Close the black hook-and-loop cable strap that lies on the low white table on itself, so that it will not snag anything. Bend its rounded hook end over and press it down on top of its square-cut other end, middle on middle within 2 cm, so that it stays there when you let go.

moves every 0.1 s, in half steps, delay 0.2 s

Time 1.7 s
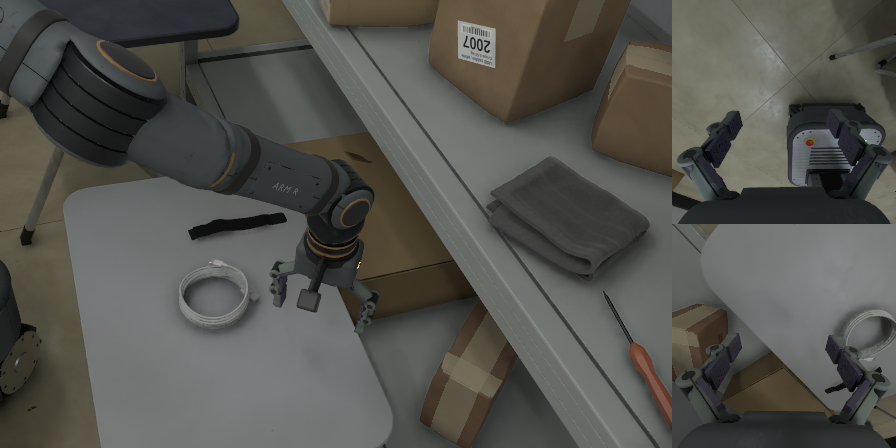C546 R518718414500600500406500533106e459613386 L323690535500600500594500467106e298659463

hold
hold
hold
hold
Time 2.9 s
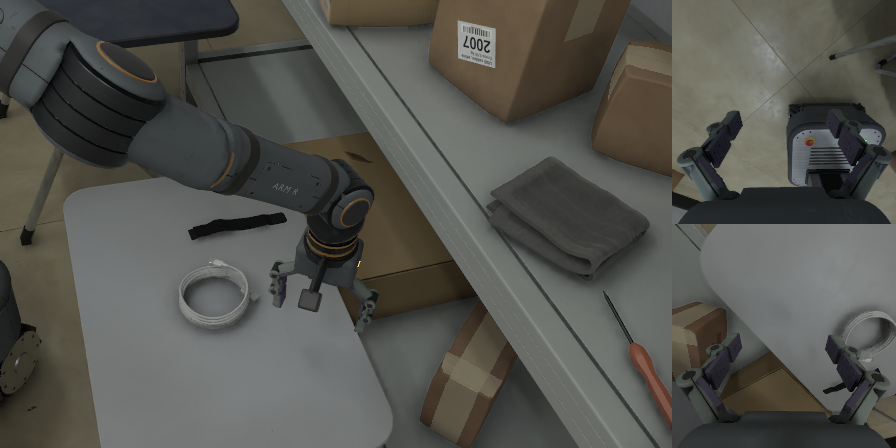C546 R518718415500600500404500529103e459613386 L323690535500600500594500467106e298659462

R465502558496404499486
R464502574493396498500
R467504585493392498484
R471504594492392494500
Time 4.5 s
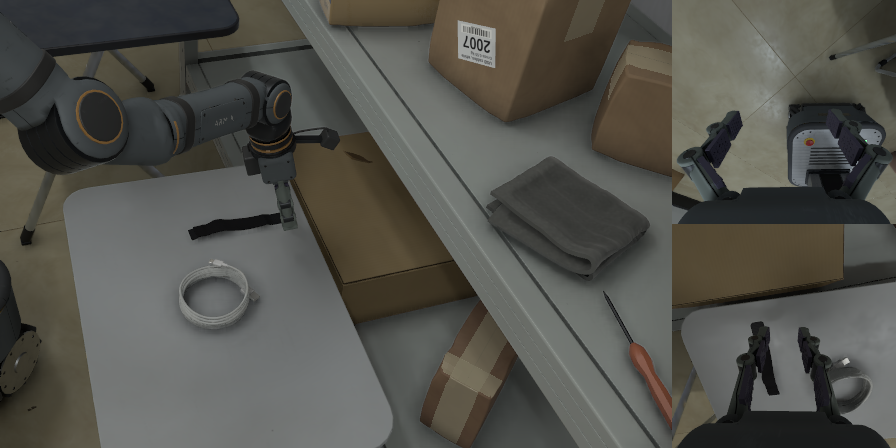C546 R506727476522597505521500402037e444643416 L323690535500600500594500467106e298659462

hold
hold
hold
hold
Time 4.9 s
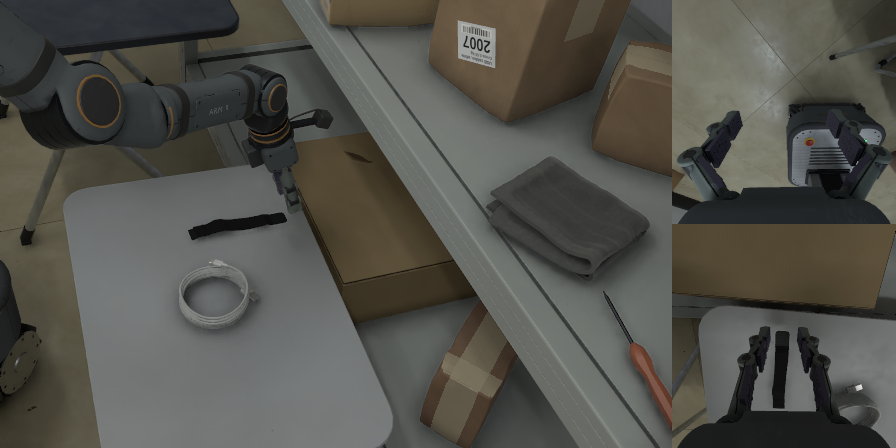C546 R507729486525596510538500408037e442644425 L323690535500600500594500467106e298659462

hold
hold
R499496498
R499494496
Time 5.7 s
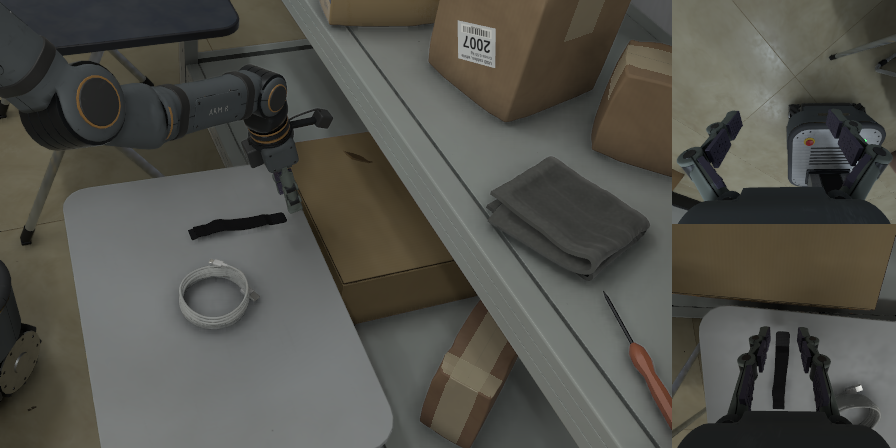C546 R507729486525596510538500408037e442644424 L323690535500600500594500467106e298659462

hold
hold
hold
hold
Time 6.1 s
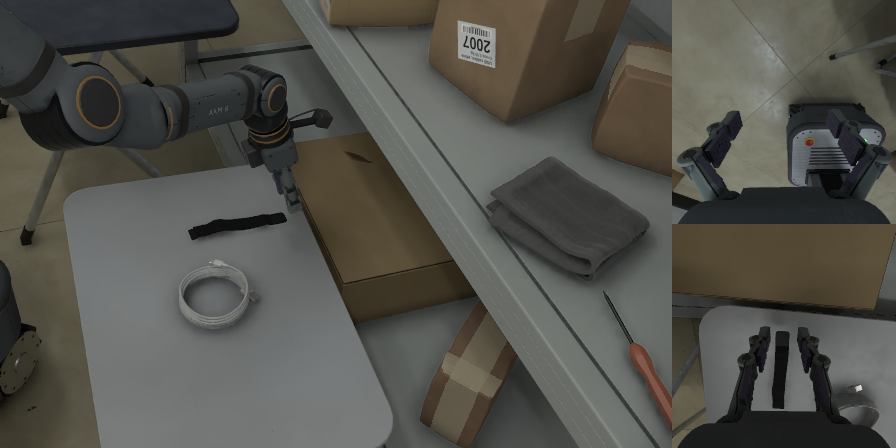C546 R507729486525596510538500408037e442644424 L323690535500600500594500467106e298659462

hold
hold
hold
hold
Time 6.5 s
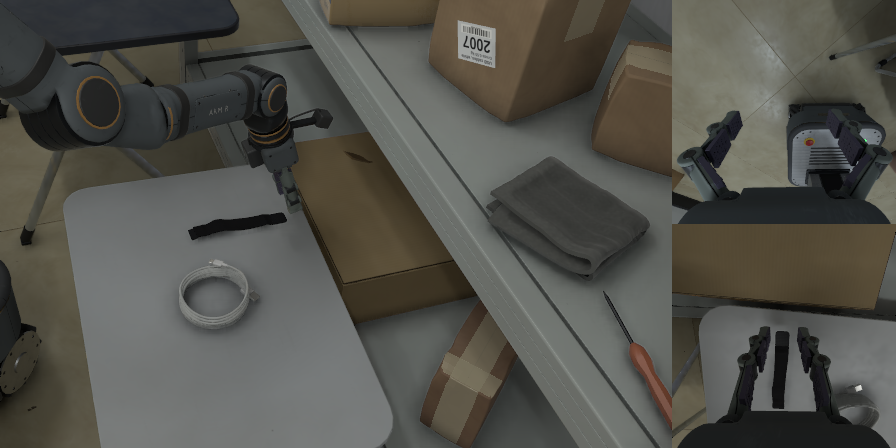C546 R507729486525596510538500408037e442644424 L323690535500600500594500467106e298659462

hold
hold
R493516498506500485500
R487536498512502473500
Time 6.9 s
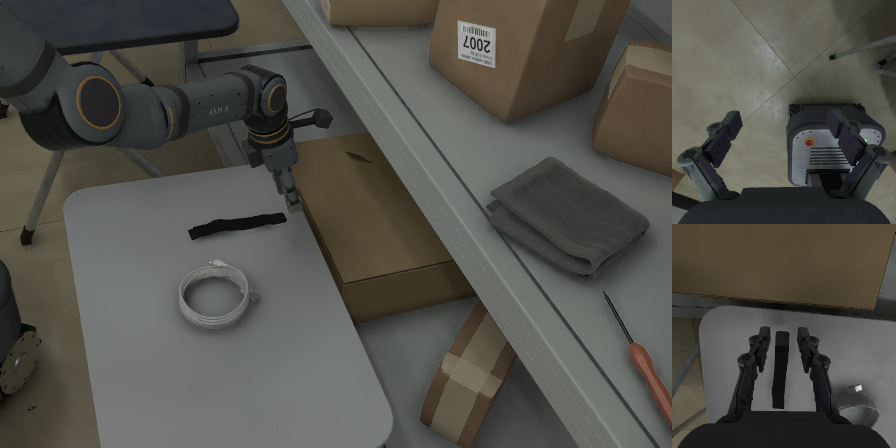C546 R507729486525596510538500408037e442644424 L323690535500600500594500467106e298659462

R482548498513502470500
R485546499511502475500
R489532499
R494518500504500492500
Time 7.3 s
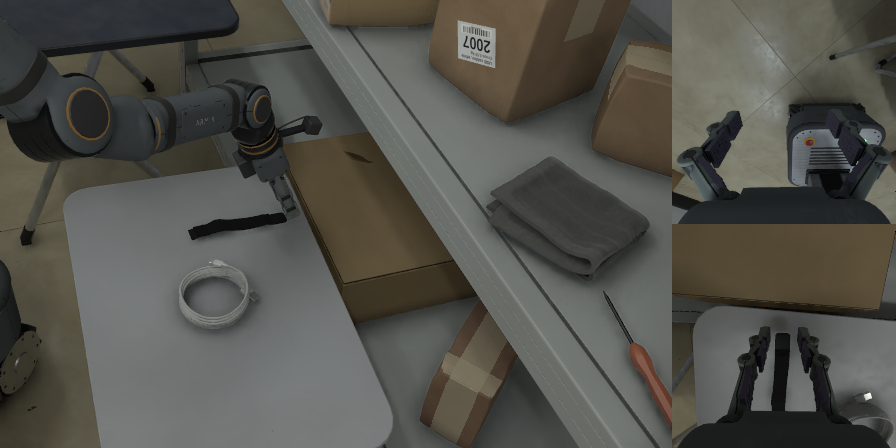C546 R505733486535593514538500407037e438647421 L323690535500600500594500467106e298659462

hold
hold
R499498498
hold
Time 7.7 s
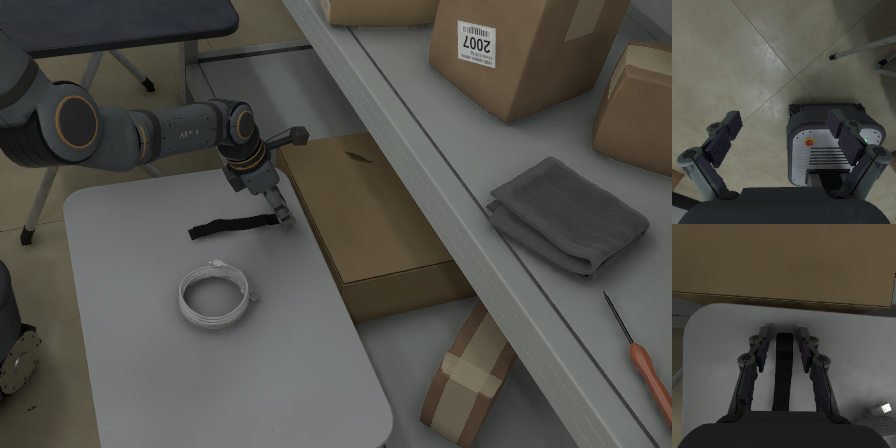C546 R504738486541590516537500407037e435649421 L323690535500600500594500467106e298659462

hold
hold
R500500500
R500504500
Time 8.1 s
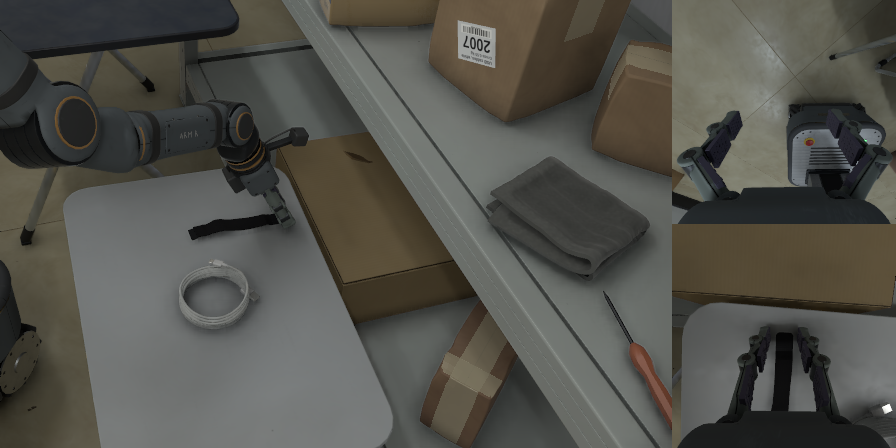C546 R504738486541590517537500407037e435649421 L323690535500600500594500467106e298659462

R500508500
R500498500
hold
hold
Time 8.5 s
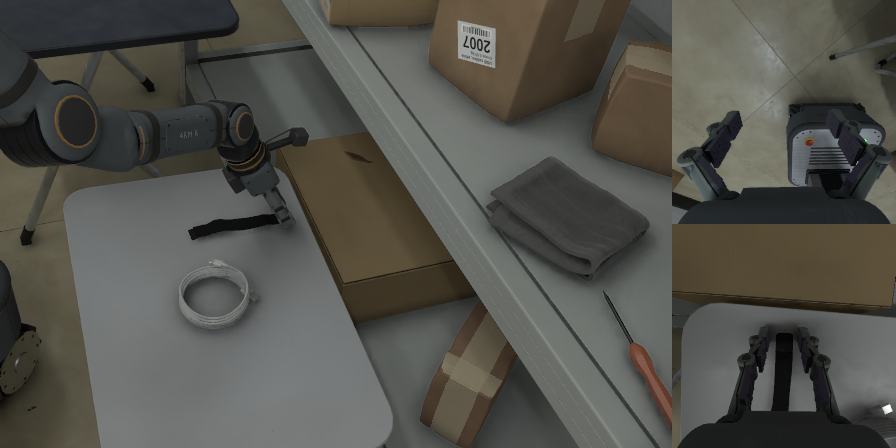C546 R504738486541590516537500407037e435649421 L323690535500600500594500467106e298659462

hold
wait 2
R499498498500500500482
hold
hold
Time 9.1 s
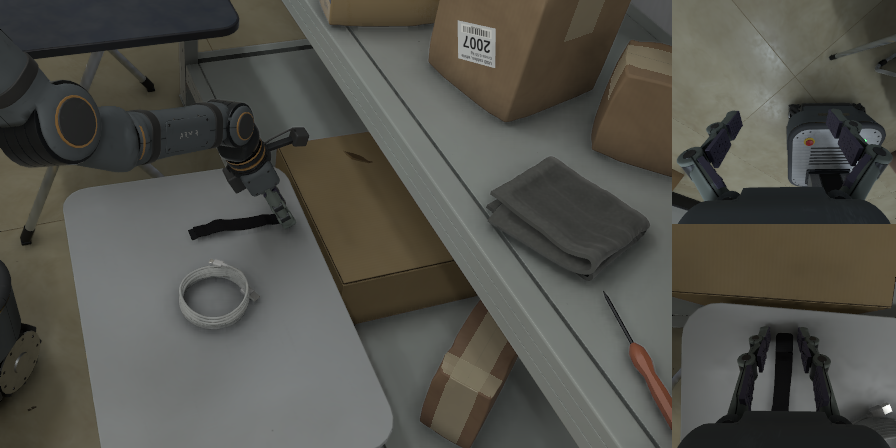C546 R504738486541590516537500407037e435649421 L323690535500600500594500467106e298659462

hold
hold
hold
hold
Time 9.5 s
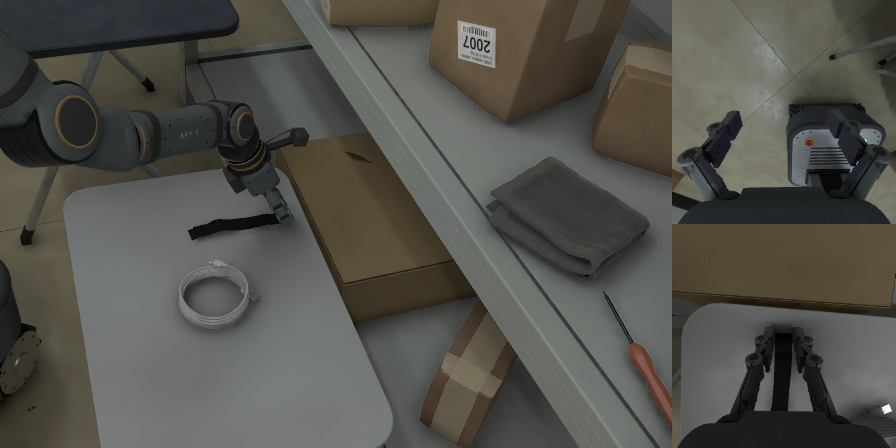C546 R504738486541590516537500407024e435649421 L323690535500600500594500467106e298659462

hold
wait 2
R498494501
R497488499
R495478497
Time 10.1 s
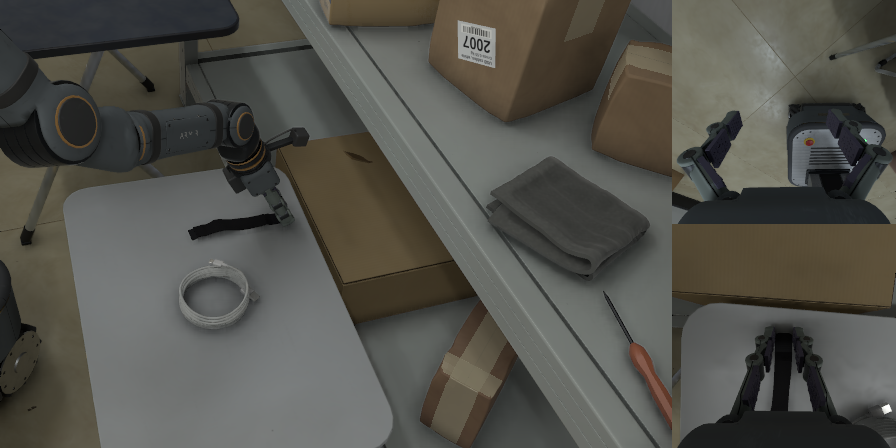C546 R504738486541590516537500407024e435649421 L323690535500600500594500467106e298659462

R492466496500502500500
R488452496500504500500
R481442494500506500500
R471430491500510500500
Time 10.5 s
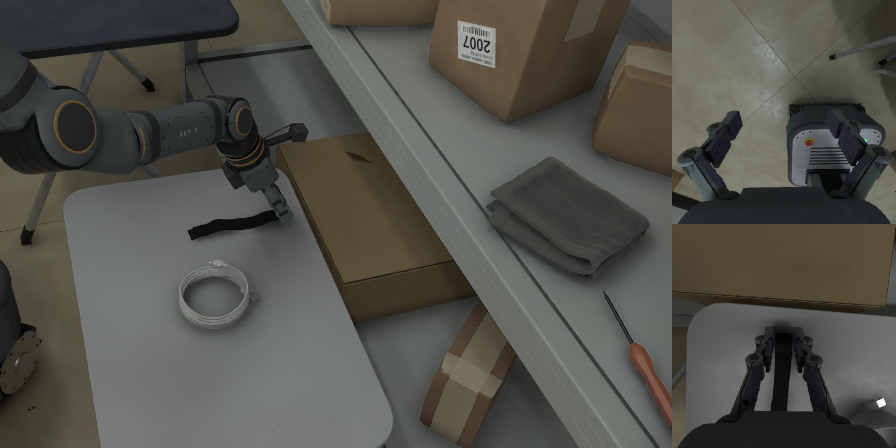C546 R503735485541590516537500407024e435649419 L323690535500600500594500467106e298659462

R464420487501514502500
R452414483499524504500
R442410479498532507500
R433416476497540510500
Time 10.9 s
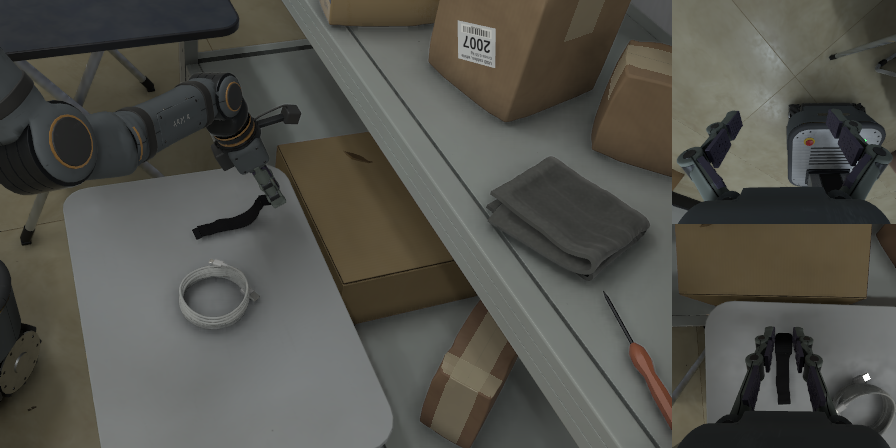C546 R499724484541590514531500405024e436648410 L323690535500600500594500467106e298659462

R428422474498546511500
R421436474498552511500
R415448474498556513500
R407456474500562513500
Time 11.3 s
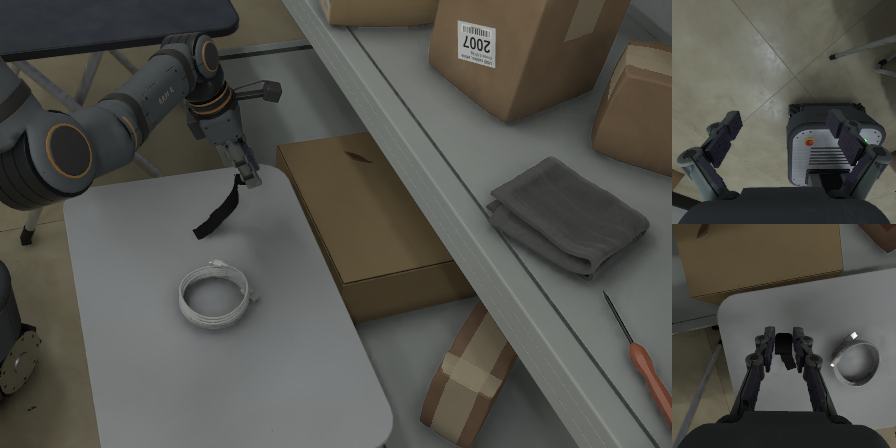C546 R489711480539592505511501401024e437646403 L323690535500600500594500467106e298659462

R400462473501568515500
R395468470503572514500
R395474466503574514500
R402482459504572513500
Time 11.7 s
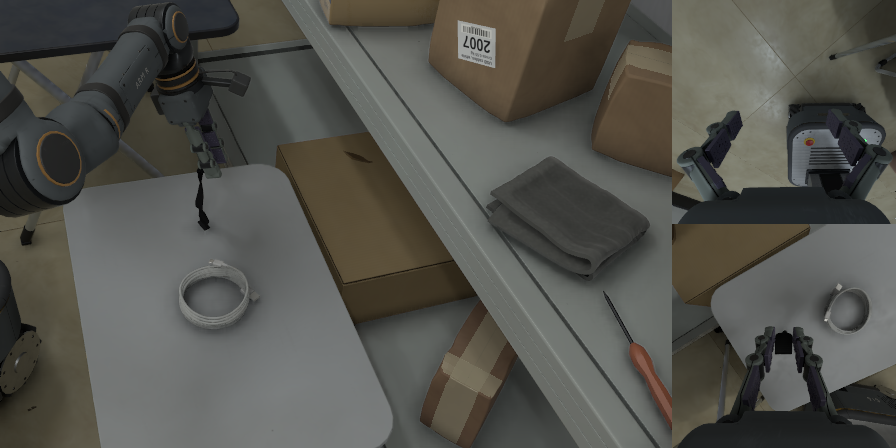C546 R474705476532594493478501403024e435647402 L323690535500600500594500467106e298659462

R409488450504568513500
R417494442506562513500
R423498435506558513500
R431502433508552510500
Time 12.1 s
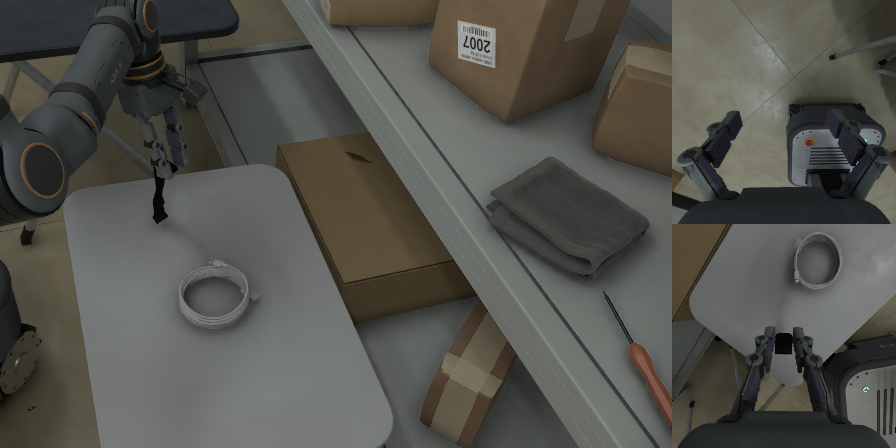C546 R459702470522597486443501418024e431649399 L323690535500600500594500467106e298659462

R437504433507548508500
R447506438504540507500
R455506443504534507500
R464506451504526505500
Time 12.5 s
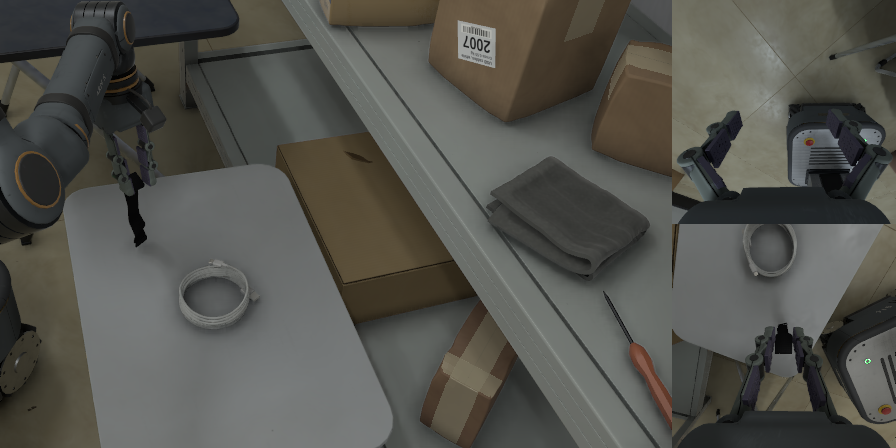C546 R449702459514598485422501437024e433644388 L323690535500600500594500467106e298659462

R471506459504522505500
R481506468503516503500
R487504479
R492502488
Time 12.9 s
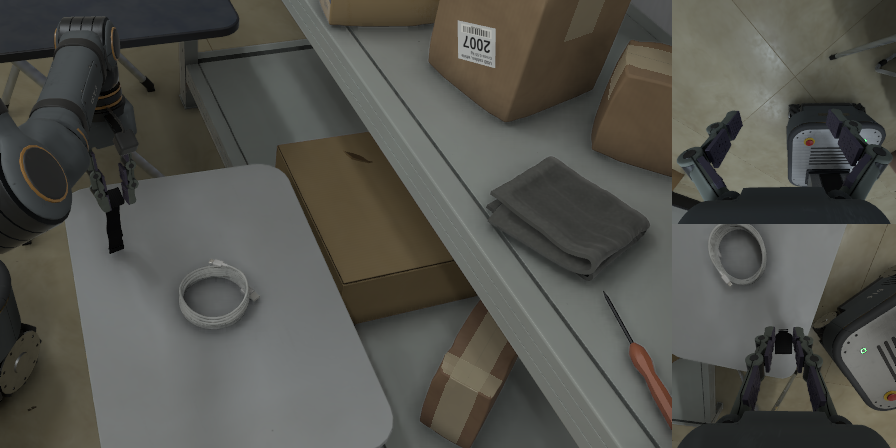C546 R443704452509599486414500449024e437636380 L323690535500600500594500467106e298659462

R496500493
hold
R499498498
hold
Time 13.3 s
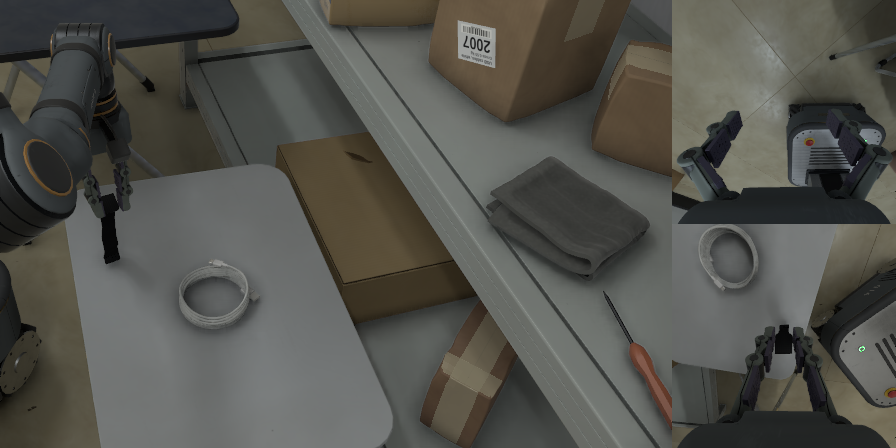C546 R442704450508599486413500451024e439633378 L323690535500600500594500467106e298659462

hold
hold
hold
hold
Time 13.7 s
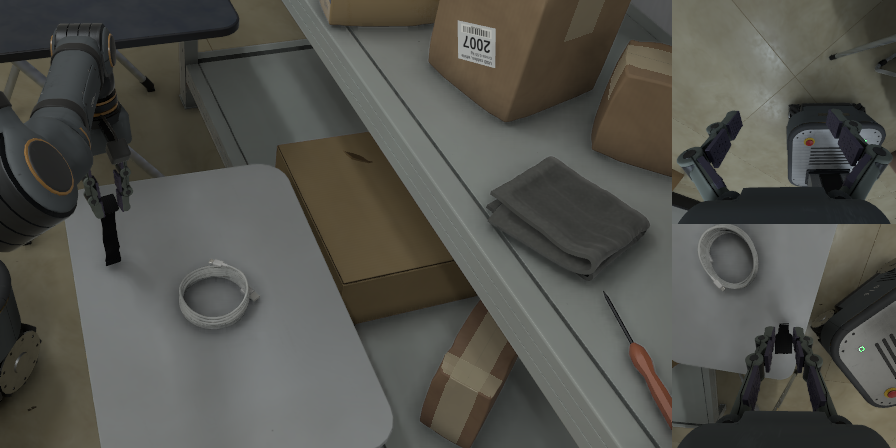C546 R442704450508599486413500451024e439633378 L323690535500600500594500467106e298659462

R500498500
hold
hold
hold
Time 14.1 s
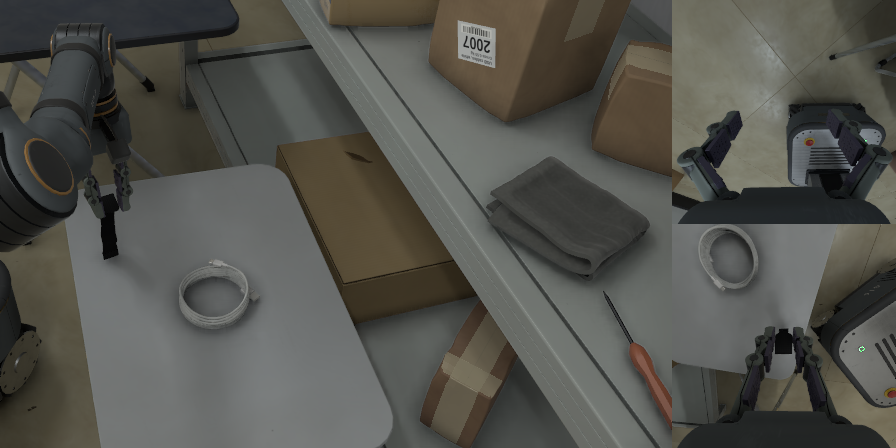C546 R442704450508599486413500451024e439633378 L323690535500600500594500467106e298659462

hold
hold
hold
hold
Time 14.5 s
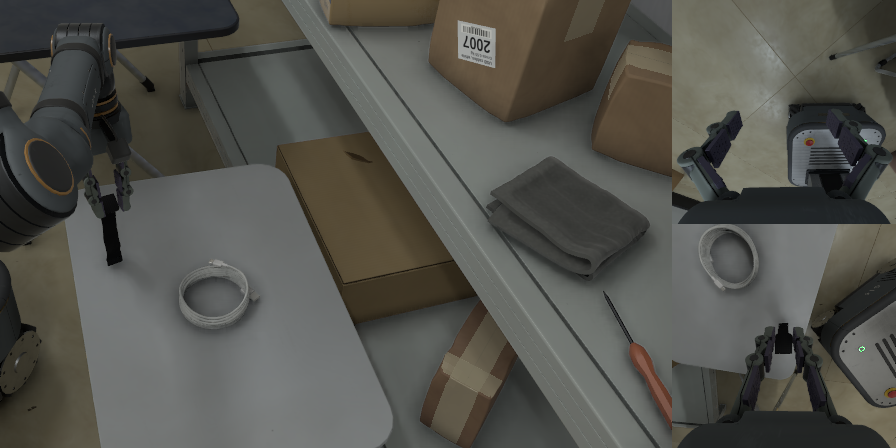C546 R442704450508599486413500451024e439633378 L323690535500600500594500467106e298659462

hold
hold
hold
hold
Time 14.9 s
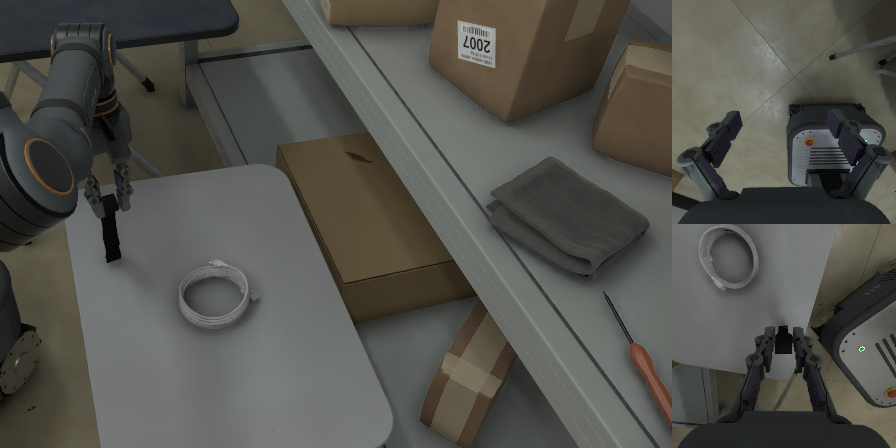C546 R442704450508599486413500451024e439633378 L323690535500600500594500467106e298659462

hold
R501500496500502500500
R504504488499504498500
R508510474497506499500
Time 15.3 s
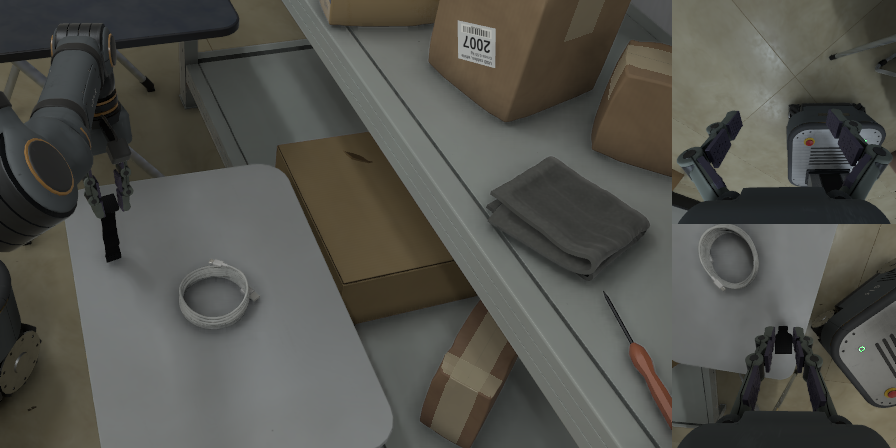C546 R442704450508599486413500451024e439633378 L323690535500600500594500467106e298659462

R514516461495508497500
R520526447492512496500
R524534435490514495500
R528540427490514495500
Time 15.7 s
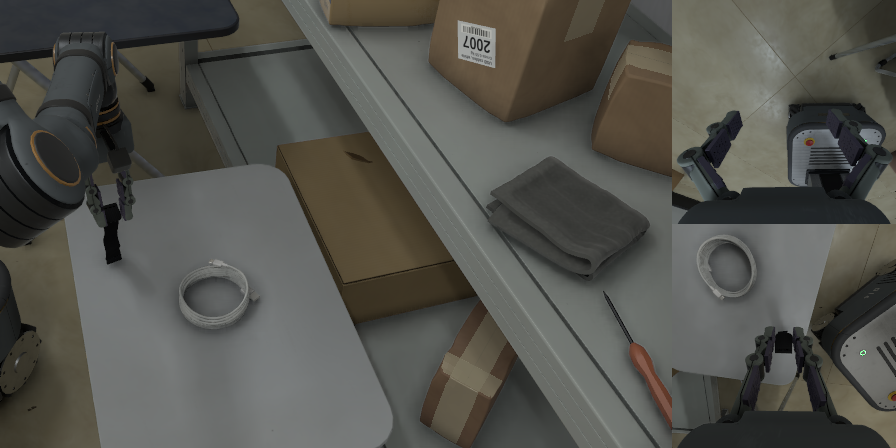C546 R443706447508599485411500454024e442630377 L323690535500600500594500467106e298659462

R529544425490510495500
R529548425490506495500
R530552427490504495500
R529556429490502495500
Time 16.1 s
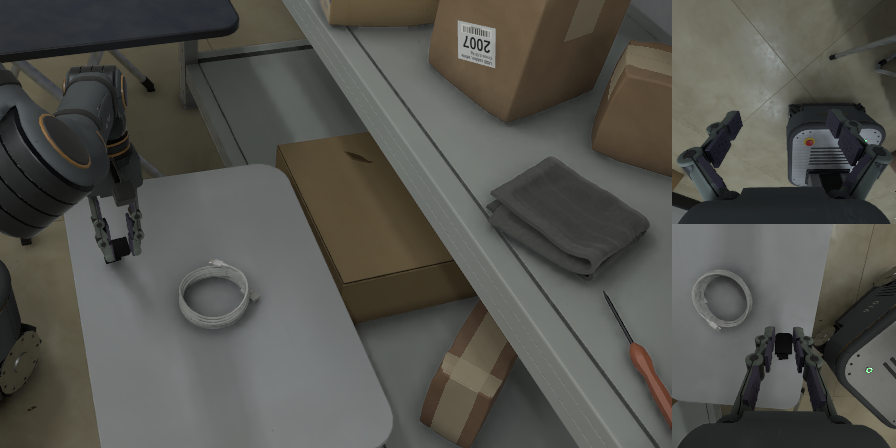C546 R448713435509597478408500461024e445623374 L323690535500600500594500467106e298659462

R527560430490500495500
R524562435488500496500
R524564439487500494500
R522562446485500492500
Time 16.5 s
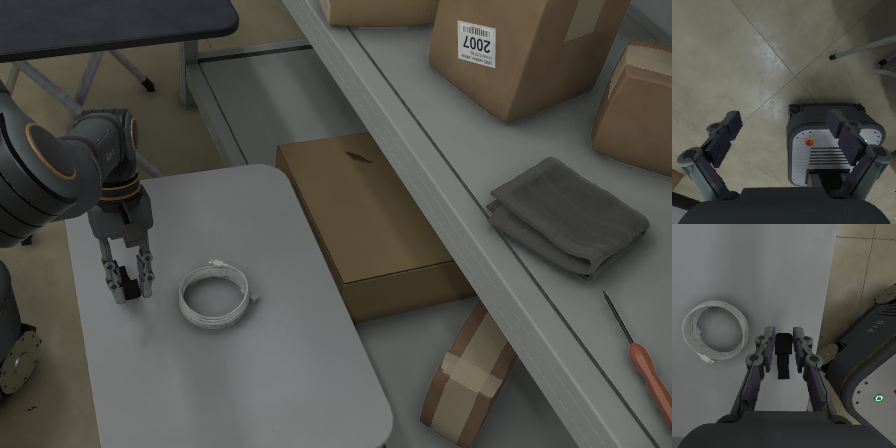C546 R452721425511596473408500462024e442624371 L323690535500600500594500467106e298659462

R518558454482500491500
R511548465485498492500
R506540475487498494500
R503530484490500495500
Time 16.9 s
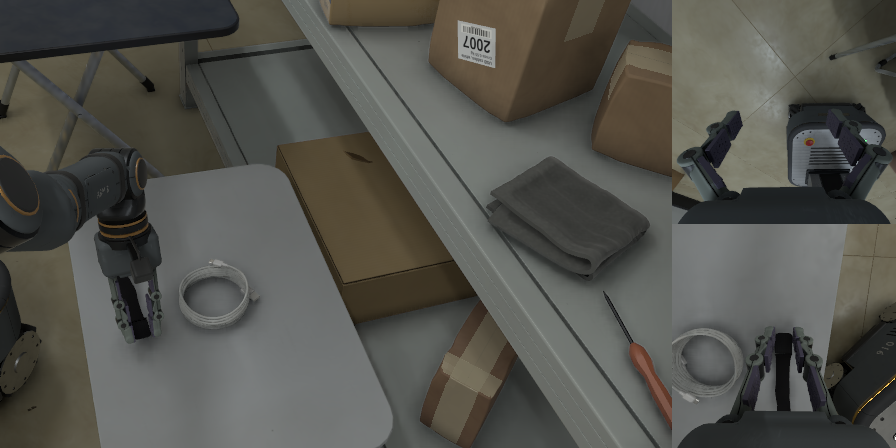C546 R457732415514592465407500462024e433632371 L323690535500600500594500467106e298659462

R501520491494500496513
R501510496
hold
hold
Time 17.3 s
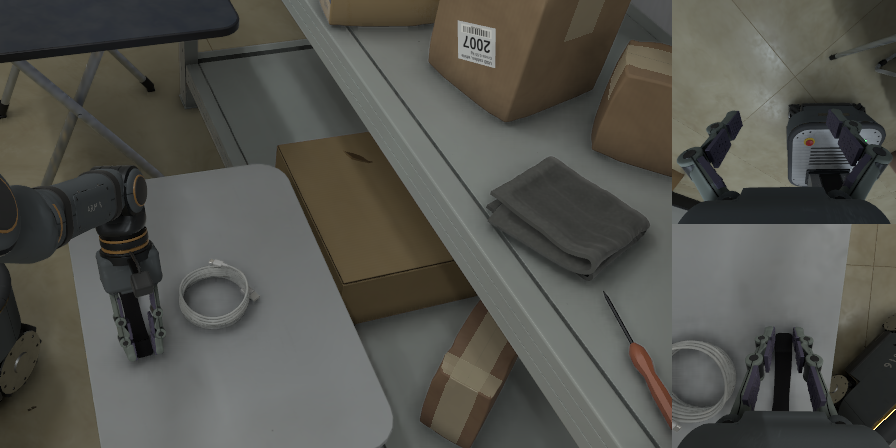C546 R457737412516590460408500462027e427638373 L323690535500600500594500467106e298659462

R500500500500500500500
hold
hold
hold
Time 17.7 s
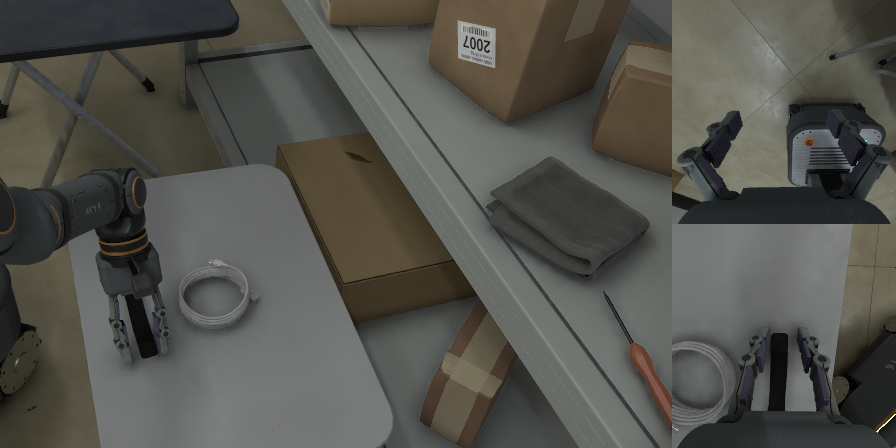C546 R458738412517590460408500462037e426639373 L323690535500600500594500467106e298659462

hold
hold
R500494500 L500494500
R500482500e500486500 L500484500e500486500
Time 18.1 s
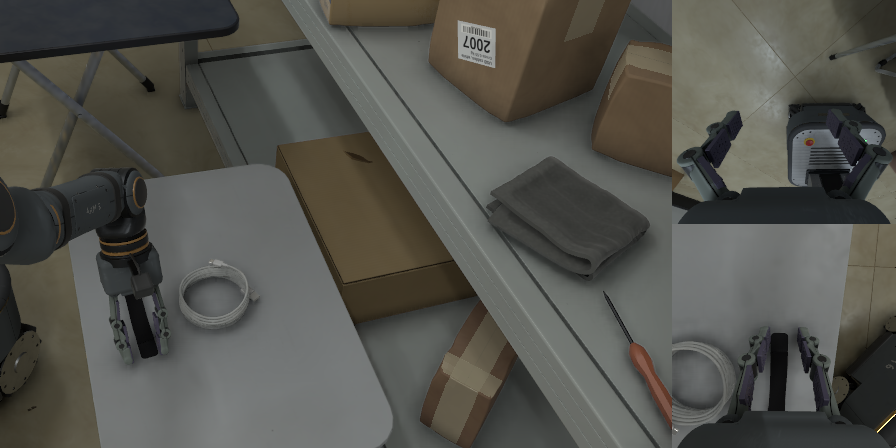C546 R458738412517590460408500462037e426639373 L323690535500600500594500467106e298659462

R500468500e500472500 L500470500e500470500
R500462500e498464501 L497464499e499462498
R499470498e498472501 L497470499e499468498
hold
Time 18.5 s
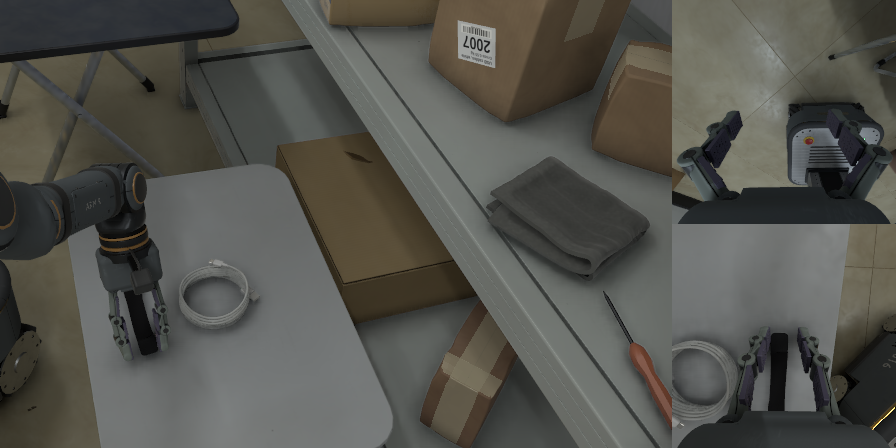C546 R458735412517590460408500462037e427637373 L323687535500600500594500467106e298657462

hold
R498496501
hold
hold
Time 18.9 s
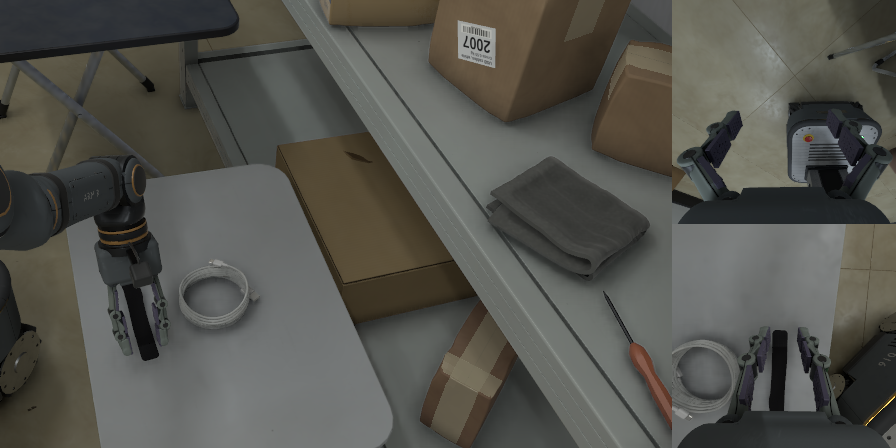C546 R458733412517590460408500462037e426633373 L323684535500600500594500467106e298653462

hold
hold
hold
hold
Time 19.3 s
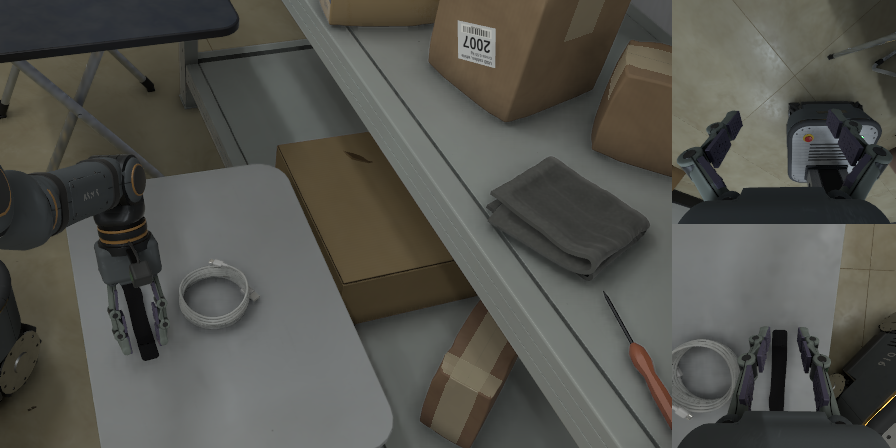C546 R457732412517590460408500462037e426633373 L323684535500600500594500467106e298653462

hold
hold
hold
hold
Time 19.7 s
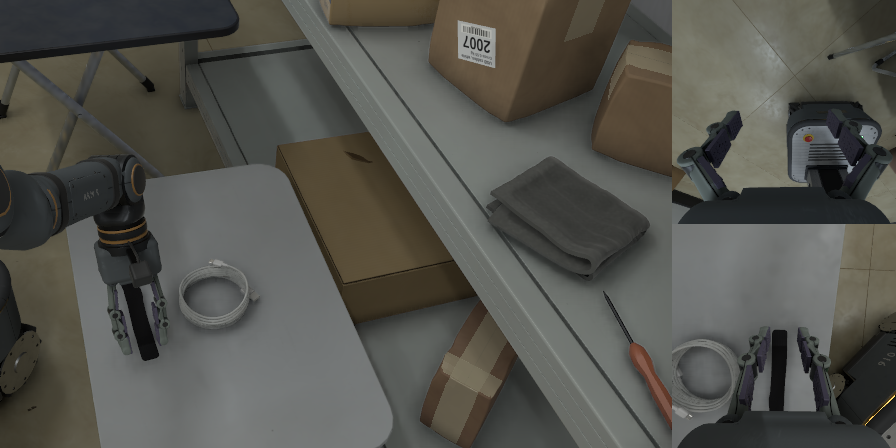C546 R457732412517590460408500462037e426633373 L323684535500600500594500467106e298653462

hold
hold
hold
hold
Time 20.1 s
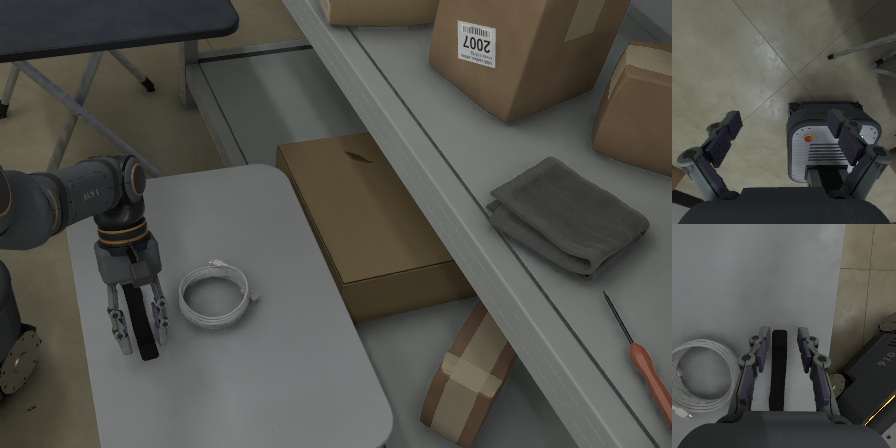C546 R457732412517590460408500462037e426633373 L323684535500600500594500467106e298653462

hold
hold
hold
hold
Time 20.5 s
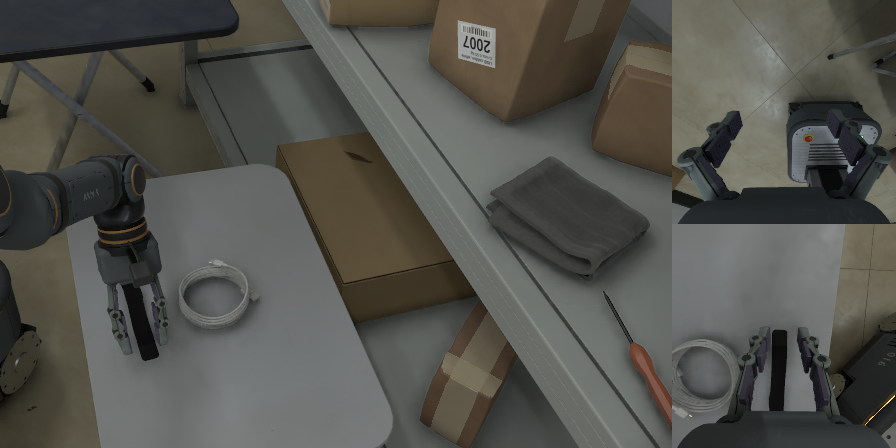C546 R457732412517590460408500462037e426633373 L323684535500600500594500467106e298653462

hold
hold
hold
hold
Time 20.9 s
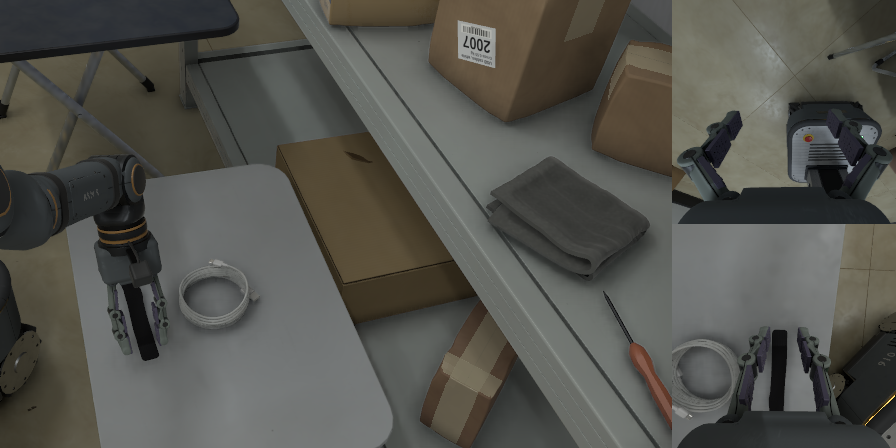C546 R457732412517590460408500462037e426633373 L323684535500600500594500467106e298653462

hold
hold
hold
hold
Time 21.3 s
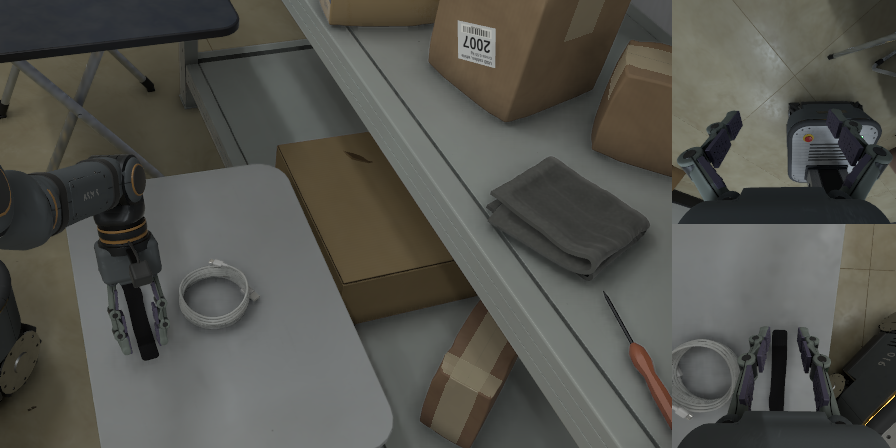C546 R457732412517590460408500462037e426633373 L323684535500600500594500467106e298653462

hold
R502498499507500502500
R502496499517500507500
R504494499532500514500
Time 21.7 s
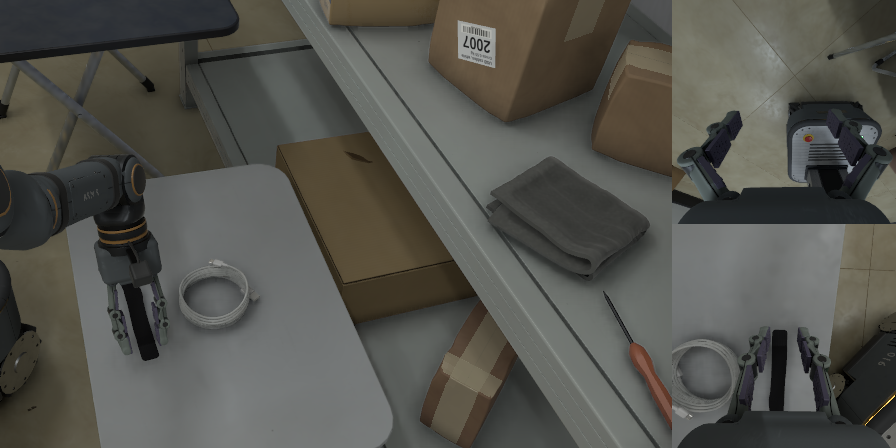C546 R457732412517590460408500462037e426633373 L323684535500600500594500467106e298653462

R502494499549500519500
R501496497561500526500
R497496499567500530500
R500496500565500529500
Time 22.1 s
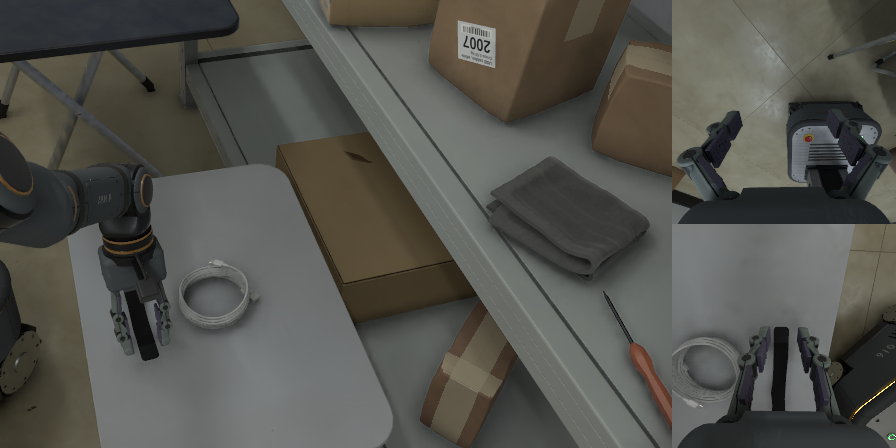C546 R458732412510597476408500461037e433625369 L323684535500600500594500467106e298653462

R503496501557502525500
R506498500551502521500
R509500497548502516500
R513502496545502514500
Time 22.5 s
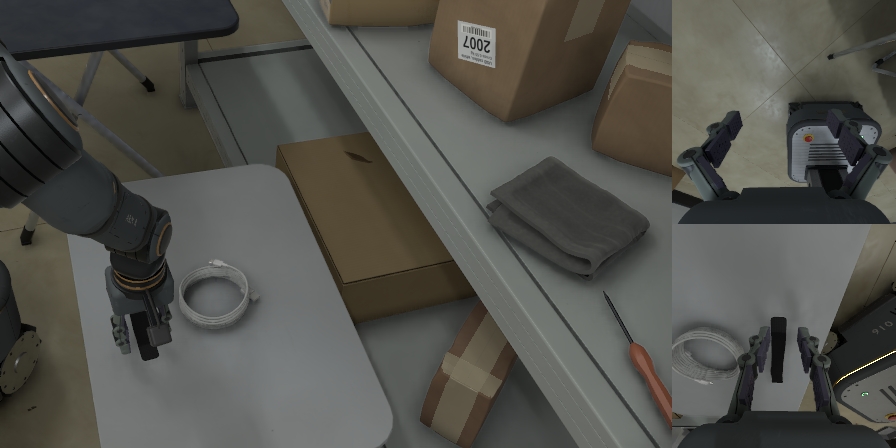C546 R457732412494599510408498461037e446607367 L323684535500600500594500467106e298653462

R513504494542502513500
R509506497543502515500
R508510499548500517500
R507512502554500517500
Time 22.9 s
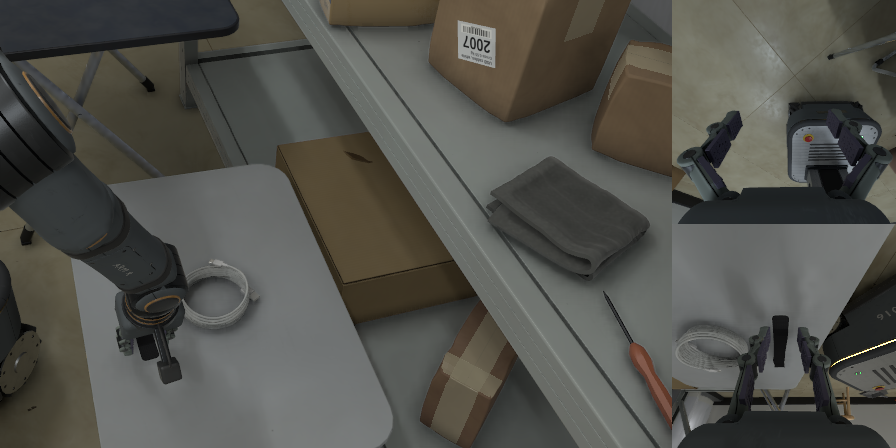C546 R459733411485593532408498461037e445607366 L323684535500600500594500467106e298653462

R506514504552500516500
R503512503545500514500
R501510504533500510500
R498508501522500507500
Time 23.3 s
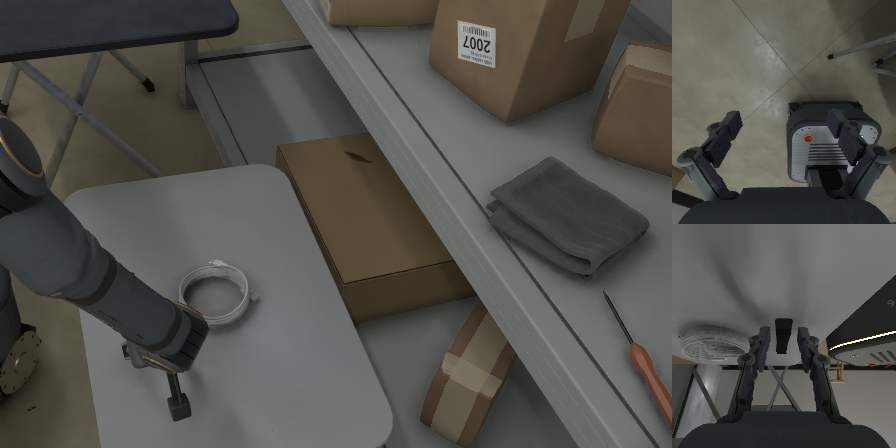C546 R460736411476580555408499461037e437618366 L323684535500600500594500467106e298653462

hold
hold
R499498498502500499500
R500498500
